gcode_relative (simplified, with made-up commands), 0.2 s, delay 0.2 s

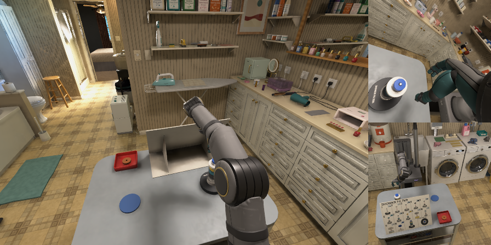R 489 -105 1094, 0 0 -100, -58 -81 0, 59, tips 13 4 104, 17 75 105, 3 76 106. Base. Camera 28 139 1537, 84 -19 -51, -22 -98 0

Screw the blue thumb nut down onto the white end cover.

G91 G1 X-13.2 Y3.1 Z0.9 A0.0 B0.0 C0.0 S59.4
